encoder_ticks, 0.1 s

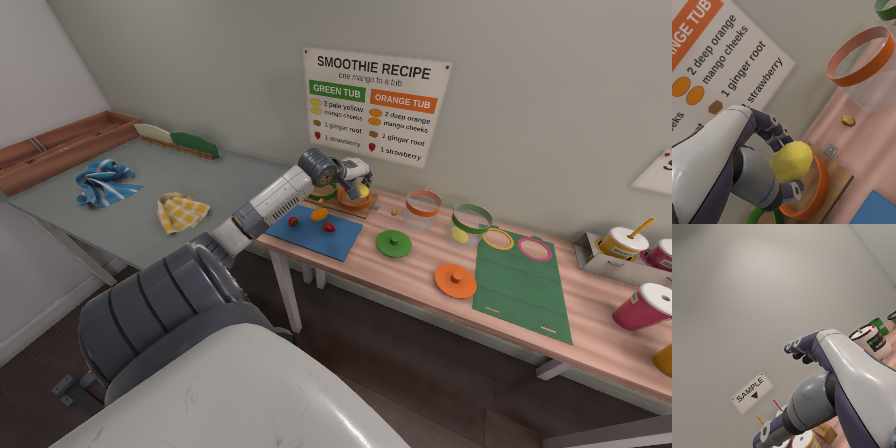R joints -10 26 44 131 -103 41 -134, 460 -388 355, 71 70 -2, 66 -66 36, 96, tips 15 -12 123, 21 106 124, 4 106 125, -13 107 122, -28 104 102. L joints 6 49 8 103 39 -55 3, 579 485 116, 33 15 -93, -94 3 -33, 40, tips 15 -18 124, 24 -73 125, 6 -73 125, -10 -42 56, -22 -41 51. Torso joints 664. Base. Head 48 45. Camera 104 61 598, 47 53 -71, 75 -67 0
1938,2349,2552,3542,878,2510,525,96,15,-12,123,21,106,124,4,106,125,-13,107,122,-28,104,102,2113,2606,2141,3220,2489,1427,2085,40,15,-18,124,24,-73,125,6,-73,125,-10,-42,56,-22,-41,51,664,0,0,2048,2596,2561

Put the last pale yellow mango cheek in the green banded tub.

1938,2349,2553,3542,879,2510,524,96,15,-12,123,21,106,124,4,106,125,-13,107,122,-28,104,102,2210,2561,2049,3234,2398,1370,2131,25,16,-29,123,24,-66,124,6,-69,124,-10,-44,56,-22,-42,51,664,0,0,2048,2595,2561
